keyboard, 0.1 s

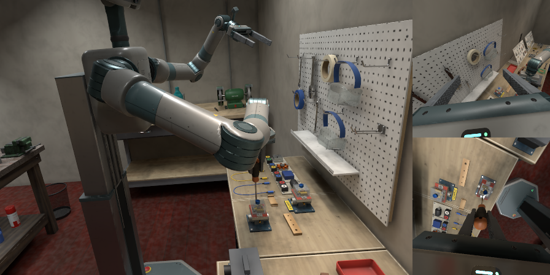R 153 470 971, -3 98 18, -97 2 -22, 32. L 259 7 1355, 63 46 -63, -71 0 -71, 128. Base. Camera 700, -3 32 95, 100 9 0

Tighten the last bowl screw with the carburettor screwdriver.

R> a1 e11 x9
